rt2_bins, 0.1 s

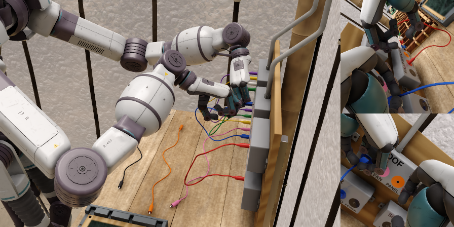R 731 -82 264, 29 -11 -95, 94 -16 30, 12, tips 24 35 133, 26 82 135, 9 54 92. L 821 22 259, 30 -15 -94, 16 98 -10, 0, tips 26 -46 133, 29 -65 135, 9 -54 80. Base. Camera 571 -1039 872, -1 85 -52, 100 2 0

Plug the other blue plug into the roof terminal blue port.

0 128 128 128 128 128 128 229 128 128 128 128 128 128 128 128 128 131 127 127 128 128 128 255 128 129 128 128 128 128 128 127 128 128 128 128
